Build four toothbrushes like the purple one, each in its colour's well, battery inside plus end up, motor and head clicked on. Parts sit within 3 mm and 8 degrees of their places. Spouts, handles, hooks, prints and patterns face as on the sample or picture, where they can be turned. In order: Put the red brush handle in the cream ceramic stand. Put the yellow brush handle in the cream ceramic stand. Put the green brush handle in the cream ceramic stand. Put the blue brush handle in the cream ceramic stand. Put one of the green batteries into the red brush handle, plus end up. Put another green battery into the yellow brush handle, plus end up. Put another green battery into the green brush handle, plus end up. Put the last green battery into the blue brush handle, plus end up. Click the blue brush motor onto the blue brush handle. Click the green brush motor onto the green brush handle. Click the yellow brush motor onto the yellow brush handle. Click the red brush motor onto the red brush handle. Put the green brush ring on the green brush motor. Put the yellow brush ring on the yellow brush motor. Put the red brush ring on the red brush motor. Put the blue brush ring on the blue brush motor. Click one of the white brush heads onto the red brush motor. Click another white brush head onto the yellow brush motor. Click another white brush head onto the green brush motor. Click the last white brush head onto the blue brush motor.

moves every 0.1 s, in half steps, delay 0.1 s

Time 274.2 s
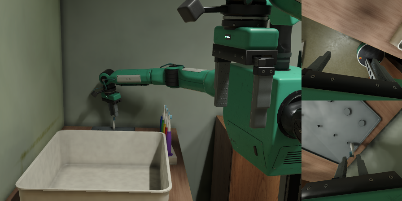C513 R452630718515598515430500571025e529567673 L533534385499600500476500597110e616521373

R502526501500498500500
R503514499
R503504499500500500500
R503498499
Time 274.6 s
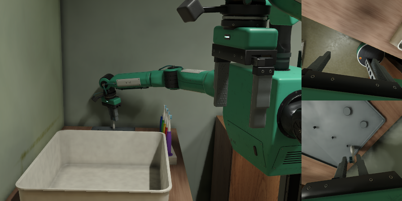C513 R452635718515598515429500571025e528568673 L533534385500600500476500597110e616521373

hold
R501496498500500500475
hold
hold
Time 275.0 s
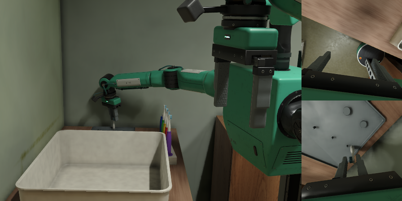C513 R452635718515598515430500571013e528568673 L533534385500600500476500597110e616521373

hold
R503496499
R503484499
R504470498
R515456491500496500500
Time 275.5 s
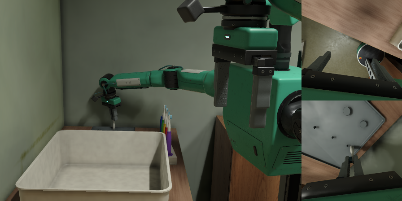C513 R452634718515598515430500571011e528568673 L533534385500600500476500597110e616521373

R528448482500490500500
R551446466500480500500
R571450449500474500500
R582452442499470502500
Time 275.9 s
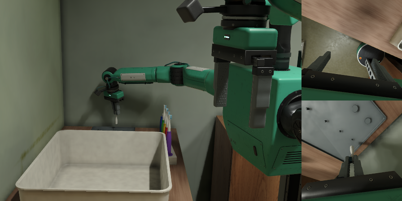C513 R457625714514598516425500566011e538564678 L533534385500600500476500597110e616521373

R581454440497470501500e599472530
R580456441497470498500e592480521
R579456440499468497500e589486515
R580456441498468499500
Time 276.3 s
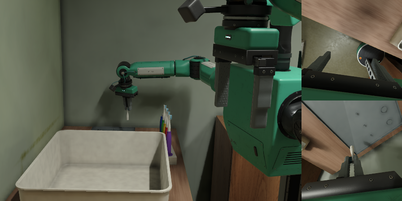C513 R473615702509598519412499548011e561557684 L533534385500600500476500597110e616521373

R581456440498470499500
R580454441498470499500
R580454441498470499500
R580454441498468499500
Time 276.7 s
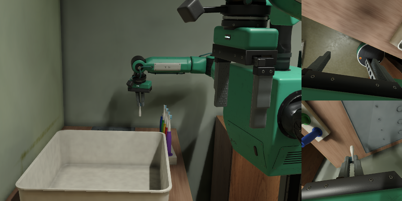C513 R490606689505598521404499526011e579554686 L533534385500600500476500597110e616521373

R580454441498468499500e575500492
R578456442498470499500
R577458444498472499500
R563466454498476499500e556484485
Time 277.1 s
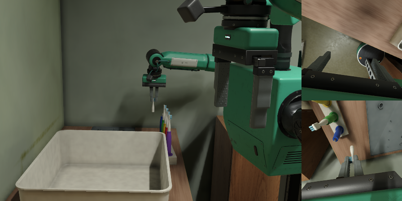C513 R504598678501598522400499507011e596553684 L533534385500600500476500597110e616521373

R547474465498482499500e542474486
R525486482498490499500e522476490
hold
hold
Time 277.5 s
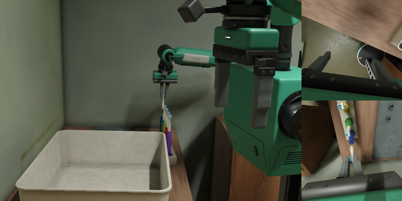C513 R515592669498598521400500491011e606549681 L533534385500600500476500597110e615521373

R502498501500500500500
R502500501
R502516501
R500532500
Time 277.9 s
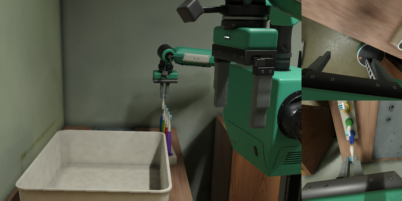C513 R516592669498598521400500491011e606548681 L533534385500600500477500597110e615521373

R500534500
R502530501
R502530501
R502532501e497506501
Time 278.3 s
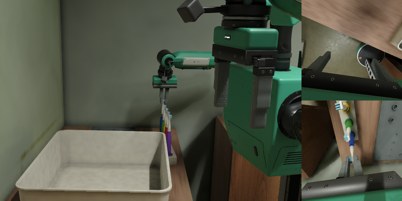C513 R515598669498598521400500491011e606548681 L533534385500600500476500597110e615521373

R502536501
R502540501
R503536502
R501534505
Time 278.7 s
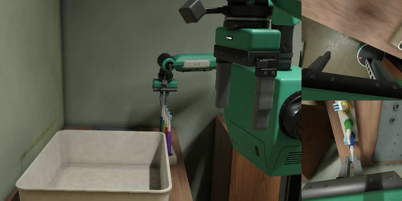C513 R515602669497598522400499491011e606548681 L534534384499600500476500597110e615521373

R500520507
R501502505
R501488505
R502474501
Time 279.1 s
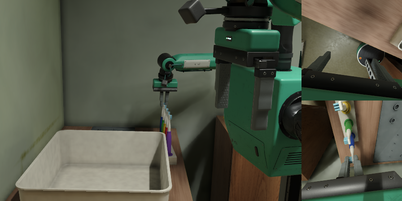C513 R515601669497598521400499491011e606548681 L533534385500600500476500597110e615521373

R503474499
hold
R503496499
hold
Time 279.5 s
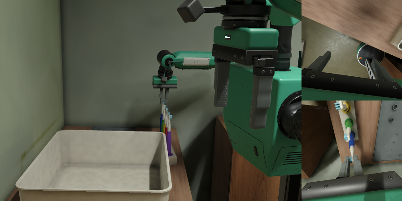C513 R515598669498598521400500491011e606548681 L533534385500600500476500597110e615521373

hold
hold
R502500501
hold
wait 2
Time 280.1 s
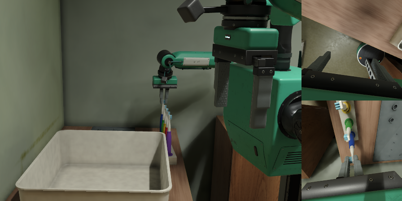C513 R515598669498598521400500491011e606548681 L533534385500600500476500597110e615521373

R503512499e499510502
R503524499500500500512
R502520501
hold
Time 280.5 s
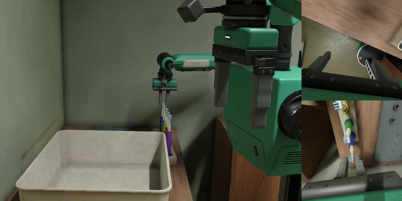C513 R515601669498598521400500491023e606549681 L533534385500600500476500597110e615521373

hold
R503494499
R503470499
R503440499500502500504
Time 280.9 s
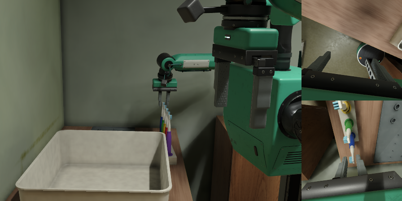C513 R515601669498598521400500491023e606549681 L533534385500600500476500597110e615521373

R502414492497514501500e490482501
R505402480493530500516e484446495
R508416460488558500500e489402484
R508436444485582502513e489404479
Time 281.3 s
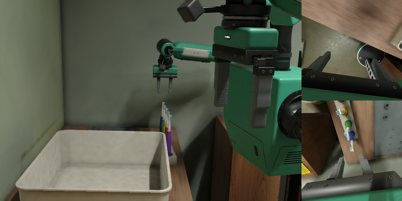C513 R516583667500598518400499506040e604544680 L533533385500600500476500597110e615521373

R507450434482594506500e492442486
R505452438482592510507e499468490
R505460449485576509500
R504470463490558508500
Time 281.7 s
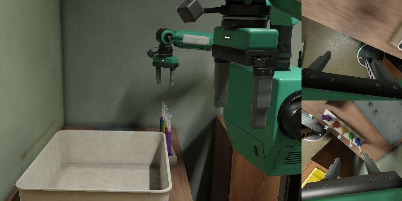C513 R516572654502600504424499565060e603529677 L533534385500600500476500597110e615521373

R503484480495532504500
hold
R500500500497502501500
hold
